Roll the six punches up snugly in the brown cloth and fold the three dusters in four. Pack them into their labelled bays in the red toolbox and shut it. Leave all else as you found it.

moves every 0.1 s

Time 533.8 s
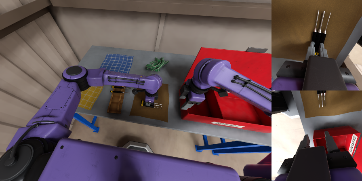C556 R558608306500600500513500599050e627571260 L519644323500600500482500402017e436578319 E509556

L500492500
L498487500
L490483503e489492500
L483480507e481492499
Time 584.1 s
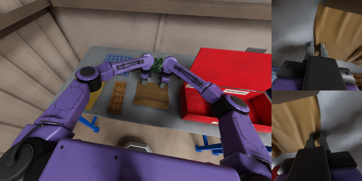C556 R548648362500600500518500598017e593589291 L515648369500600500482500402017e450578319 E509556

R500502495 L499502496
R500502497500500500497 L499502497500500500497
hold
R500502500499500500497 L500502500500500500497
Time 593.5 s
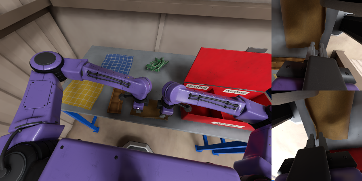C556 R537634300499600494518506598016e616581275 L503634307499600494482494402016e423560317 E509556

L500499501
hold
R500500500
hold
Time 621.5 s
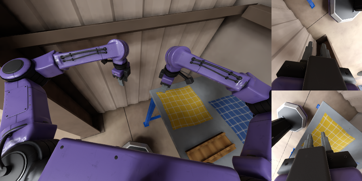C556 R540613330500600500548500588028e609568283 L481613342500600500452500412028e403561309 E509556

B500500417
B500500415
L500500500500501500500 B500500414
B500500415
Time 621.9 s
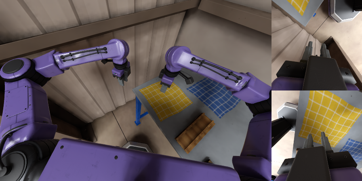C556 R540613330500600500548500588028e609568283 L481613342500600500452500412028e404561309 E509556

B500500417
L500500499 B500500420
B500500424
B500500429
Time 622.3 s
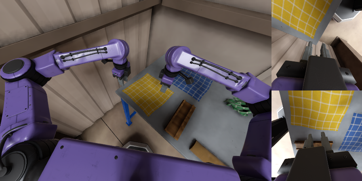C556 R540613330500600500548500588028e609568283 L481613342500600500452500412028e403561309 E509556

B500500434
B500500441
B500500448
R499500500 B500500456
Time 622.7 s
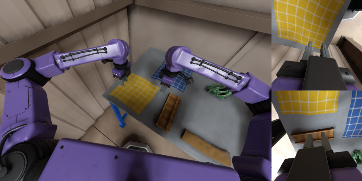C556 R540613330500600500548500588028e610568282 L481613342500600500452500412028e405561311 E509556

L498500500 B500500464
B500500473
B500500483
R498500500500499500500 L498500499500499500500 B500500492
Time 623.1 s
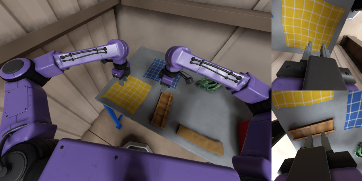C556 R539613330500600500548500588028e609568283 L480613342500600500452500412028e403561310 E509556

hold
hold
L500499500
hold
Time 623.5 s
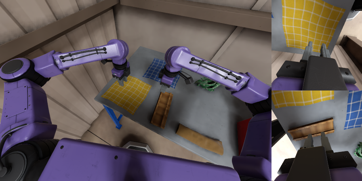C556 R539613330500600500547500588028e609568284 L480613342500600500452500412028e403561309 E509556

hold
L500500500
hold
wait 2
R498501502 L500501503
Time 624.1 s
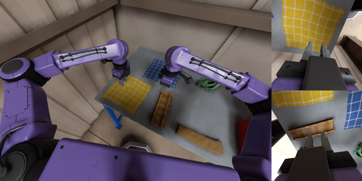C556 R539613330500600500547500588028e608568284 L480613342500600500452500412028e403561309 E509556

R496503506 L500503508
R492506512500501500500 L500507516500501500500
R488509518 L500511524
R484513525500502500500 L500516534500502500500
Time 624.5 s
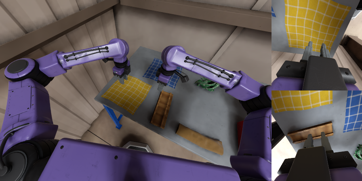C556 R537615334500600500548500588028e605569287 L480615347500600500452499412028e405562311 E509556

R481517531e473512519 L499520541e515516509
R479521533500502500500e469515519 L500523545e519519510
R479523534e467517518 L499524546501501499500
R481523531 L499524543
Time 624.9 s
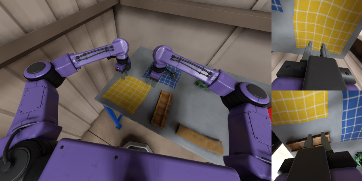C556 R528623347500600499550501587028e594573293 L480624364500600499450499413028e412568314 E509556

R484523528 L499523539
R486522524 L500521535
R488522522 L500521532
R489523520 L499521530
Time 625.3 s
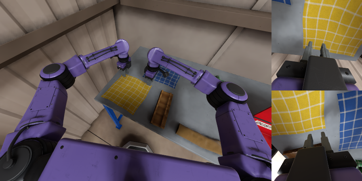C556 R523631356500600499550501587028e584577297 L480633377500600499450499413028e420572317 E509556

R490523519e477515505 L499521528
R492522516 L499519524
R494519512 L500516519
R496514508 L500511513
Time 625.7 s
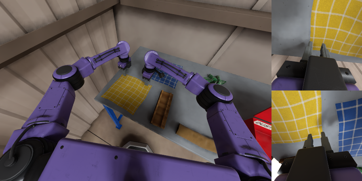C556 R520639362500600499550501587028e576582299 L479639386500600499450500413028e429576318 E509556

R498509505 L500507508
hold
hold
R500500500
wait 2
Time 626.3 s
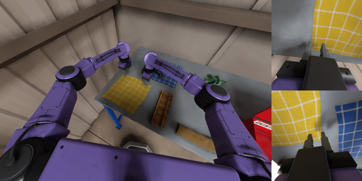C556 R520641363500600500550500587028e574583299 L479641387500600500450500413028e431577319 E509556

R500501500 L500501500
R500502500 L500502500
R500504500 L500504500
R500505500 L500505500
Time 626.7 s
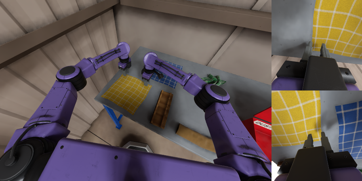C556 R520642363500600500550500587028e574583299 L479642387500600500450500413028e431577319 E509556

R500508499 L500508500e502507500
R500510499 L500510500e502508500
R499511499 L500511500e503509500
R500510500 L500511500e502505500
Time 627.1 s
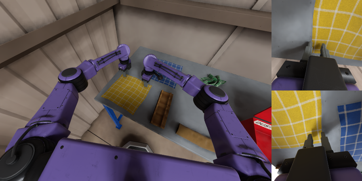C556 R520645363500600500550500587028e574585299 L479645387500600500450500413028e432580318 E509556

R500509500 L501509500e503504500
R500508499 L500508500
R500505500 L500505500
R500503500 L500503500
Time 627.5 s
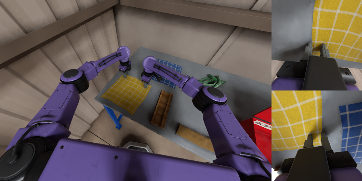C556 R520648363500600500550500587028e574586299 L479648387500600500450500413028e433581318 E509556

hold
L500502500
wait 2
R499503499500500500497 L499502499500500500497
R498503497 L499502497
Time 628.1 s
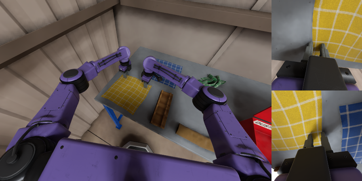C556 R520648363500600500550500587025e574586299 L479648387500600501450501413025e432581319 E509556

R498502496500500500497 L498502496500500500497
R498502496499500500497 L498502496
R498503497 L497502497499500500497
R498503497499500500497 L497502497
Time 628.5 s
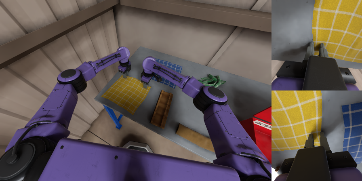C556 R519648361500600500550500587020e574586299 L479648386500600500450501413020e430581318 E509556

R498502496 L497502497499500501497
R498502496500500500497 L497502497
L498502498500500500497
R499503499500500500497
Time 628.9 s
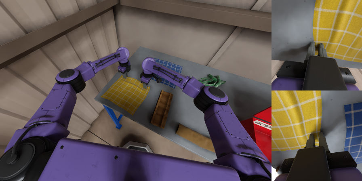C556 R518648360500600500550500587017e575586299 L478648385500600500450500413015e429581318 E509556

L499502499500500500497
R500503500499500500497
L500502500499500500497
R500503500500500500497
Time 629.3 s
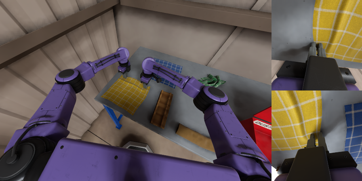C556 R518648360500600500550500587013e574586299 L478648385500600500450500413009e428581318 E509556

L500502500500500500497
R501503500500500500497
L499502500500500501497
hold
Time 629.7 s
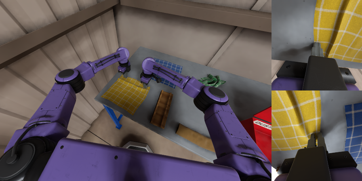C556 R518648360500600500550500587010e575586299 L478648385500600501450500413000e428581318 E509556

hold
R501503500499500500497 L500498501
R501503500500500500497 L500496501
L500495501
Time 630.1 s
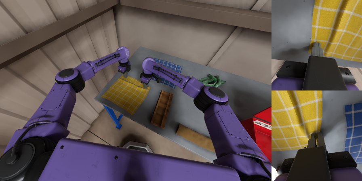C556 R518648360500600500550500587009e575586299 L478647385500600500450500413000e429580318 E509556

hold
R501503500499500500497
hold
R500503500500500500497
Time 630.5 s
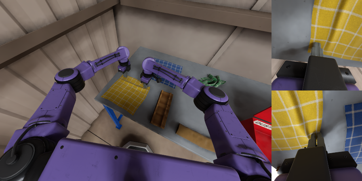C556 R518648360500600500550500587008e575586299 L478646385500600500450500413000e428580318 E509556

hold
hold
L499499497500500500530
L497499495
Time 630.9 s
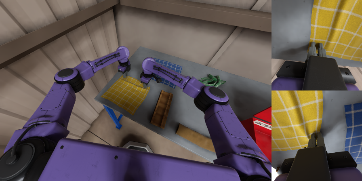C556 R518648360500600501550500587008e575586299 L478646384499600500450500413027e428580318 E509556

hold
hold
L500500500
hold
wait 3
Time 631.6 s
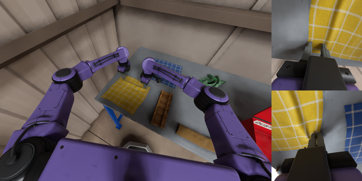C556 R518648360500600501550500587008e575586299 L477646383500600500450500413030e426580318 E509556

L501501501500500499504
L501503502
L502505504
L503506505
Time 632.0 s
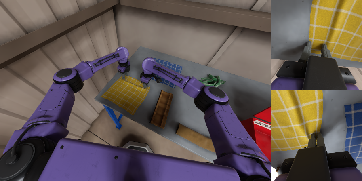C556 R518648360500600501550500587008e575586299 L478647384501600500450500413034e427580318 E509556

L504506504501501500500
L503505503
hold
hold
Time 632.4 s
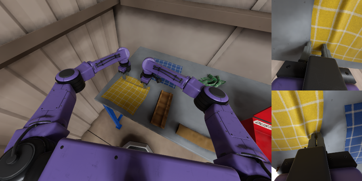C556 R518648360500600501550499587007e575586299 L478648385500600501449501414034e429581318 E509556

R501503500499500500500
hold
hold
L500503499500499500497
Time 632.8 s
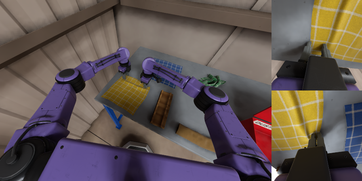C556 R518648360500600500550500587007e575586299 L479648385500600501449501414034e429581318 E509556

L499503498
L498503497500500500497
L498503497500500500497
L498503497500500500497
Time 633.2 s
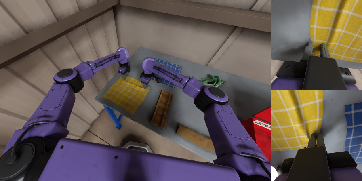C556 R518648360500600500550500587007e575586299 L478648384500600501450501414026e427580318 E509556

L498503496500500500497
L497503496500500499497
L497503496499500500497
L498503498499500500497e498506499
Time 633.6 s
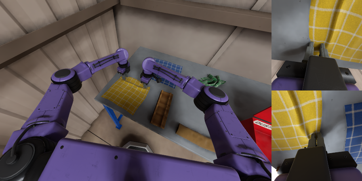C556 R518648360500600500550500587007e575586299 L477648383500600501450501414020e425580318 E509556

L499503499499500500497e499505499
L500503500500500500497
L500503500500500500500
L500503500500500500497
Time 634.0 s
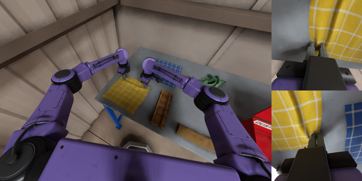C556 R518648360500600500550500587007e575586299 L477648383501600501450502414015e425581318 E509556

hold
L500503500500500500497
R500502500500500500497 L500503500499500500494
L500501500499500500495
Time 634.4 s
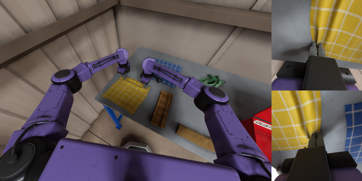C556 R518648360500600500550500587006e575586299 L477648383501600501450501414005e425581318 E509556

R500501500 L499500500498500501497
hold
L500501500499500500497
L500501500500500500500
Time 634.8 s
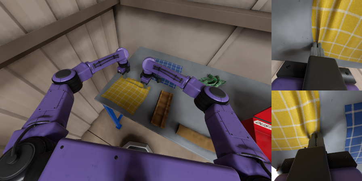C556 R518648360500600500550500587006e575585299 L477648383500600500450500414003e425581318 E509556

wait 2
R501500500 L500499500
R500498500e499503500 L500498500
R500495500500500499497 L500495500501500499500
R499491499501500499500 L500492499
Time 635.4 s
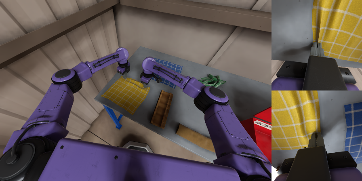C556 R518647360500600500550500587005e575586298 L477647382500600500450500414003e425580317 E509556

R498487497502500499500 L498488498502500499500
R498485495503500498500 L497485496503500499500
R497482494504500498500 L496483494504500498500
R496480492505500497497 L495482492504500497500
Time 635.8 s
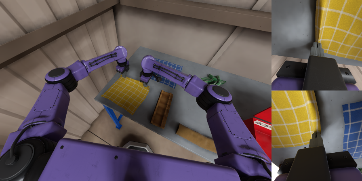C556 R517642359502600504550496587002e577583298 L476642381502600504450505414003e420578316 E509556

R493480489505500497500e506490500 L493481489505500496500
R491480486505500496500e505490500 L492480487505500496500e472495490
R490481484506500496500e504489500 L490482485506500496500e469498488
R489482482506500496500e502488501 L489484483506500496500
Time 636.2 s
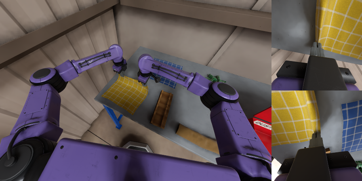C556 R515635355506599510550489586002e579579299 L474636377506599510450512414003e409576313 E509556

R488484480507500496500 L488486482507500496500
R487487478507500495500 L488488480507500496500
R486490476508500495500 L487490479508500496500
R485491476508500495500e494489502 L486492478508500495500
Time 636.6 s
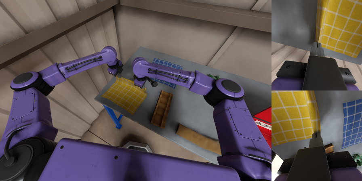C556 R510629346512597521549476584002e579574299 L469631370512597521451524416003e397574306 E509556

R485493475508500495500 L485494477508500495500
R485495475508500495500 L485497477508500495500
R485500475508500495500 L485501477508500495500
R485503476508500495500e484491503 L486504477508500495500e473505469
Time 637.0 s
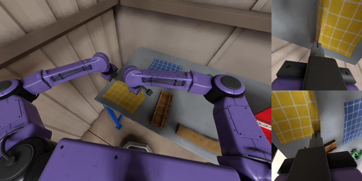C556 R504628337518593531547464581002e576570300 L464629361518593531453536419003e385574296 E509556

R485507476508500495500e481494503 L486507478508500495500e475506468
R486509477508500495500e479495503 L486509478508500495500
R486511478507500495500e477496503 L487510480507500496500
R487512479507500496500 L488510481507500496500e483501470
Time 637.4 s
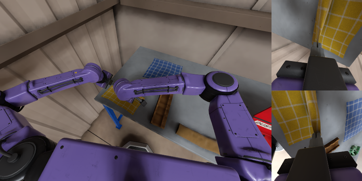C556 R499631329523588541544453577002e569568301 L459632353523588540456547423003e377575284 E509556

R489513480506500496500 L490511482506500496500e486501473
R490514483506500497500 L491513484506500497500
R491512485505500497500 L491512486505500497500
R491514486504500497500 L492514487505500497500
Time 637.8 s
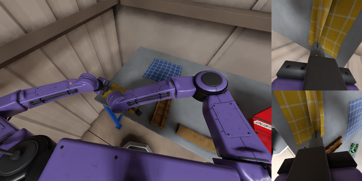C556 R495635322527584547542445573002e561567301 L455636347527584547458554427003e372575274 E509556

R492515487504500497500 L493514488504500497500
R493515488504500498500 L493514489504500498500
R495513490503500499500 L494512492503500498500
R496511493502500499500 L496510493503500498500
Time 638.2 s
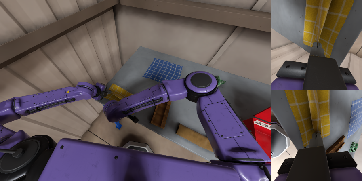C556 R492641318530580552540441570002e554568301 L453641343530581551460559430003e370574268 E509556

R497509495502500499500 L498508495
R498508496 L498506497502500499500
R499505498501500499500 L498505499
R500503499 L499503499
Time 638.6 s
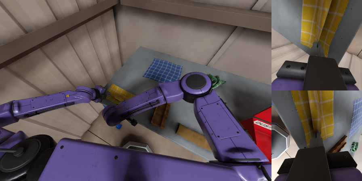C556 R491643316530579553540439569002e551569301 L452643342531579553460561432003e369574266 E509556

hold
hold
hold
R500499499500500500518 L500498500500500500518
R499498498 L499497499
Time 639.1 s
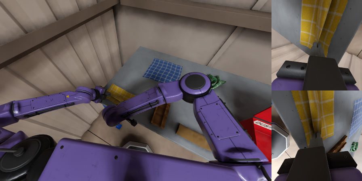C556 R491644316531579553539439569004e551569301 L452644341531579553461561432003e369574266 E509556

hold
hold
R500499500
hold
hold
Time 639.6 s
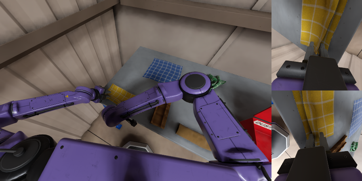C556 R491643316531579553539439568020e550568301 L451643341531579553461562432021e369574266 E509556

hold
R500500499 L500499499
R499499498 L499499498
R498498497e500501500 L498498497500500501500
R498497496499500501500e500502500 L498498496
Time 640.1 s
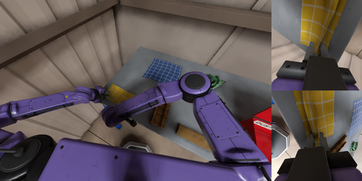C556 R491643315531579553539439568020e550568300 L451643341531579553461562432021e369574265 E509556

R497497494e501501500 L497496494498500501500
R497495493497500502500 L496494493497500501500
R496493492496500502500 L496492493496500502500
R496490493494500503500 L496490493495500504500
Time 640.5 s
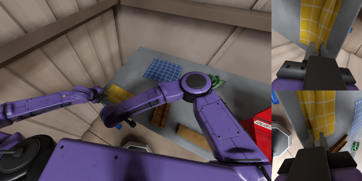C556 R490641313529581551540441570020e551568301 L450641339530580551460559430021e368573263 E509556

R496489493493500504500 L497489493493500505500
R497488494492500505500 L497489494491500505500
R497489495491501505500 L498490495490500505500
R498489497491500505500 L498490496491500505500
